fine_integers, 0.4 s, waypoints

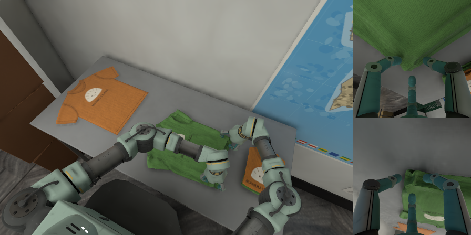R 660 -220 35, 16 22 -96, -90 43 -5, 53, tips 0 -34 147, 30 18 147, -30 17 147. L 428 -221 36, 1 -17 -98, 99 -10 3, 53, tips 0 34 146, 30 -17 147, -30 -17 147. Base. Camera 160 -128 888, 49 21 -85, 43 -90 3
66017,-21977,3514,-15417,24320,1539,5282,0,-3420,14650,2974,1750,14671,-2990,1725,14652,42833,-22069,3623,22317,20056,-1616,5266,0,3427,14643,2976,-1722,14670,-2982,-1705,14662,0,0,0

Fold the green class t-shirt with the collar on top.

66267,-22616,5523,-15364,24354,1544,5249,0,-3475,14638,2991,1762,14643,-2986,1736,14656,42425,-22620,5695,22320,20054,-1612,5211,0,3457,14667,2959,-1715,14677,-2977,-1688,14669,1,0,-2
